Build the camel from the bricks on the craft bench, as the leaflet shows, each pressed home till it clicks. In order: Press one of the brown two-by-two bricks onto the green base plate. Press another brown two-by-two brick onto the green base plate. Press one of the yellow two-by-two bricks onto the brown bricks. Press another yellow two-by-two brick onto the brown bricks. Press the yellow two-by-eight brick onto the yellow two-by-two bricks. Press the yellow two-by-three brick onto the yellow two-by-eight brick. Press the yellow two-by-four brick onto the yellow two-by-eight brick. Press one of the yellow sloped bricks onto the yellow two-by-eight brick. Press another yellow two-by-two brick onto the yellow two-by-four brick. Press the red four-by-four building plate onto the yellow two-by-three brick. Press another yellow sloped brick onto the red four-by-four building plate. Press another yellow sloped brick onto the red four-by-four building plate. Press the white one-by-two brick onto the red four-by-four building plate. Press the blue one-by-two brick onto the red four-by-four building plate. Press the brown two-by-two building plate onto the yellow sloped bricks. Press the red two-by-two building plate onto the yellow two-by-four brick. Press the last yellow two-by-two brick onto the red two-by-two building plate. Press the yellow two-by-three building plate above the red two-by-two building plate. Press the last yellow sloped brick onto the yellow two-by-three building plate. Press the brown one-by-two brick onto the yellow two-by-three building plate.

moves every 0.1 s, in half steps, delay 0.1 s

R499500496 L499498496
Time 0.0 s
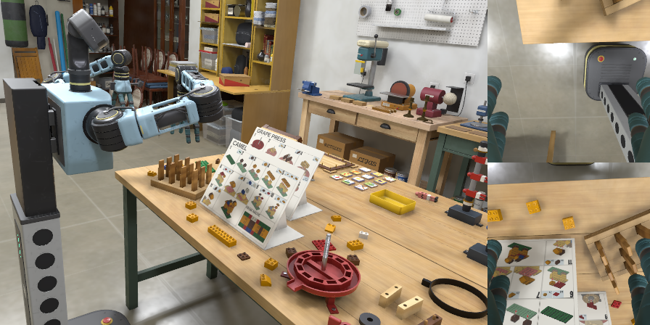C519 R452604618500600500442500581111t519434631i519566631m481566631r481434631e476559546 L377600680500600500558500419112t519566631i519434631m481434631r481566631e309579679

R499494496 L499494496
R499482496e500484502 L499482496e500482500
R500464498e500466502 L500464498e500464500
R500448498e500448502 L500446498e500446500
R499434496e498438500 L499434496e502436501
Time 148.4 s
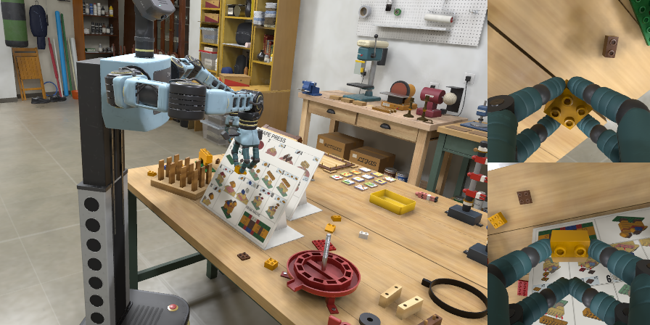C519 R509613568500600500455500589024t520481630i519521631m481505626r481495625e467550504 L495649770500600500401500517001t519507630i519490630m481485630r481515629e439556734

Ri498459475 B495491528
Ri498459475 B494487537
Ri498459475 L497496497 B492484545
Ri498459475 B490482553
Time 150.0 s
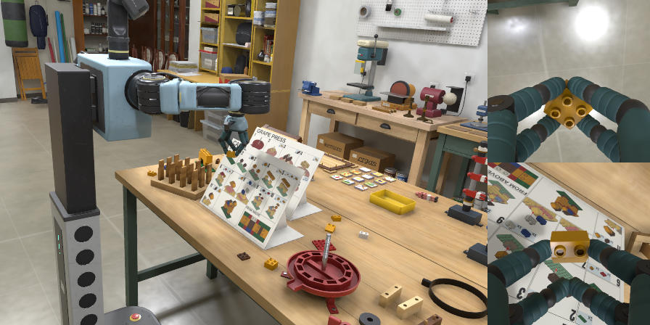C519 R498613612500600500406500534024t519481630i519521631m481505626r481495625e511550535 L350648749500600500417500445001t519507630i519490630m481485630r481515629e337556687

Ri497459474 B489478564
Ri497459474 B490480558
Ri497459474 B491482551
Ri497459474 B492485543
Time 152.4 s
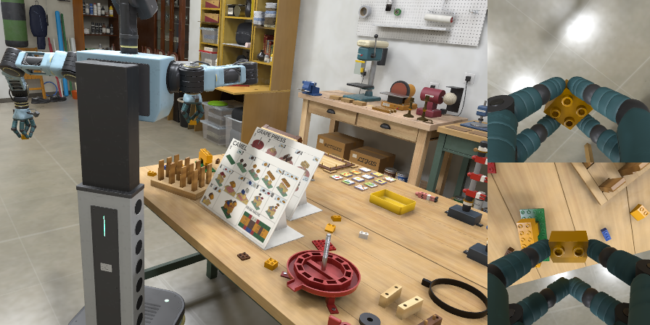C519 R446613721500600500407500464024t519480631i519521630m481505626r481495626e507550672 L244649727501600500474500404001t519507630i519490630m481485630r481515629e275555666

Ri496462478
Ri496462478
Ri496462478
Ri496462478
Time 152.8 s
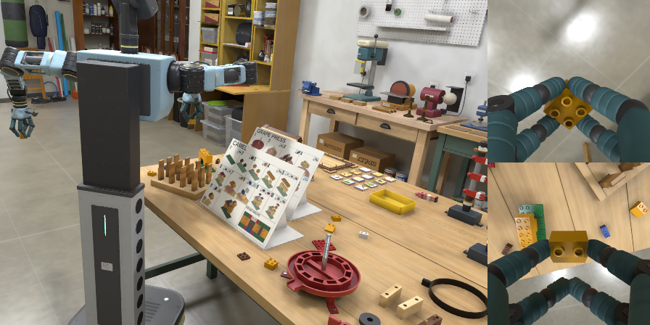C519 R445613722500600500407500463024t519480631i519521630m481505626r481495626e506550675 L243648726500600500474500403001t519506630i519489630m481485630r481514629e274555666

Rt501525490i496462478
Ri496462478
Ri496462478
Ri496462478
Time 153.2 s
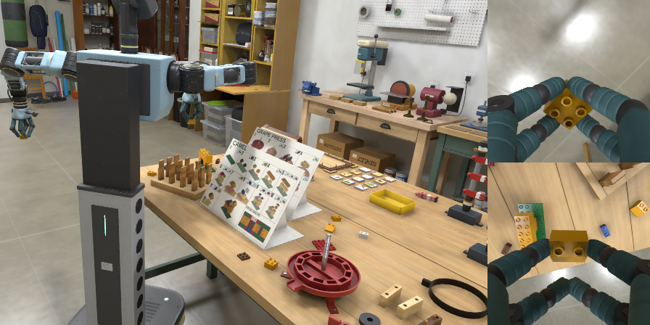C519 R445613723500600500407500463024t520480631i519521630m481505626r481495626e505550676 L243649727500600500474500403001t519506630i519489630m481485630r481514629e274556667

Rt499524490i496462478m500482488
Ri496462478
Ri496463479m500482489r500518489
Ri496463479
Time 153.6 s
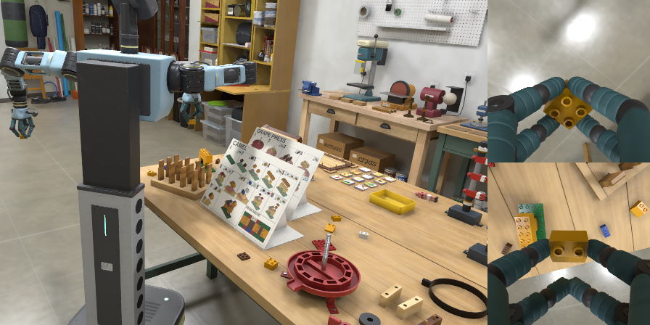C519 R445613722500600500407500463024t519480631i519521630m481505626r481495626e506550676 L243648726500600500474500403001t519506630i519489630m481485630r481514629e274556667

Ri496463479
R502494500i496463479
R503486503i496463479
R507488519i496463479
R511504545502500501500i496463479
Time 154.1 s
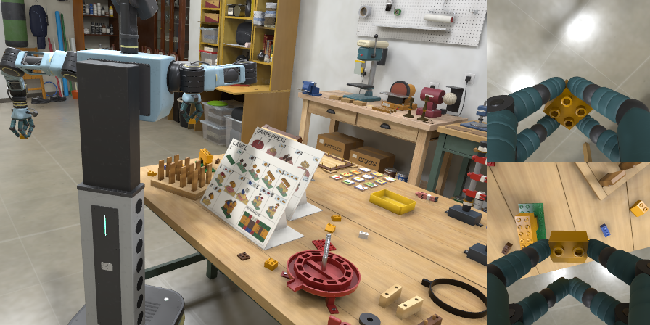C519 R445613723500600500407500463024t519480631i519521630m481505626r481495626e505550676 L243648726500600500474500403001t519506630i519489630m481485630r481514629e274555667

R515534572505500503500i496463479
R520574594509498504500i496463479
R521608604514498505500i496463479
R523632606517498504500i496463479e455562533
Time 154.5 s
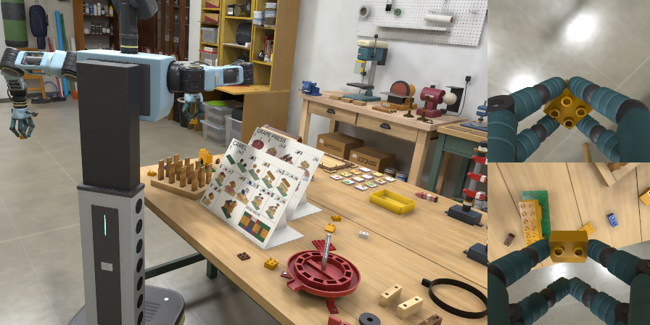C519 R447616733499600502407499463024t519480631i519521630m481505626r481495626e502552679 L243648726500600500474500403001t519506630i519489630m481485630r481514629e274556667

R522638600518498506500i496463479e453566528
R520636586517498504500i496463479e449564527
R516622566513498503500i496463479
R512598540i496463479
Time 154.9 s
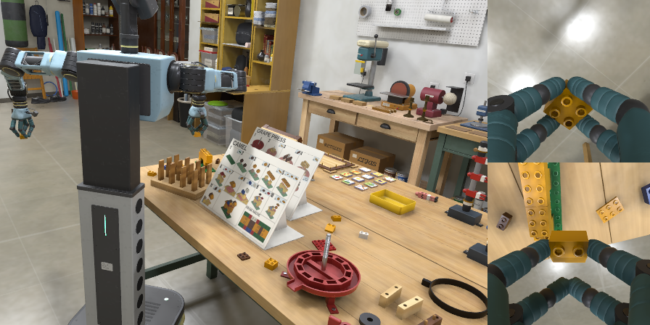C519 R450637750495600509408499462024t519480631i519521630m481505626r481495626e495562684 L243649726500600500474500403001t519506630i519489630m481485630r481514629e274555667

R507568519i496463479
Ri496463479
R502516500i496463479
Ri496463479
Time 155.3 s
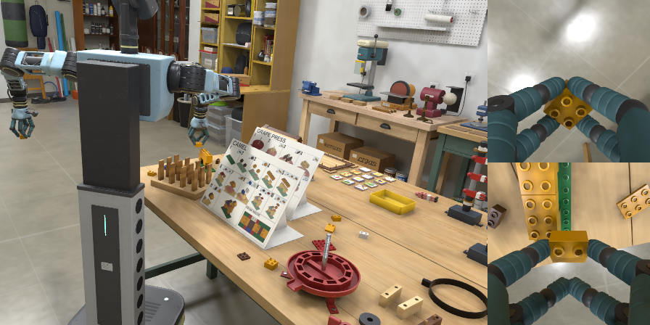C519 R451650755495599512408500461024t519480631i519521630m481505626r481495626e489569686 L243649726500600500474500403001t519506630i519489630m481485630r481514629e274555667

R501502498502500500500i496463479
Ri496463479
Ri496463479
R504498499i496463479
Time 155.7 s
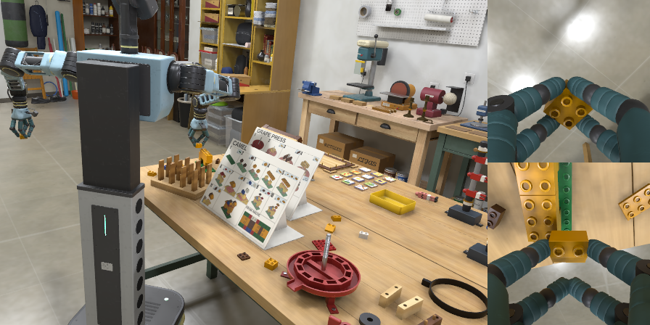C519 R451651755495599513408500461024t519480631i519521630m481505626r481495626e489569686 L243649726500600500474500403001t519506630i519489630m481485630r481514629e274556667

R509500510i496463479
R516500525502500500500i496463479
R523502536i496463479
R526502541i496463479
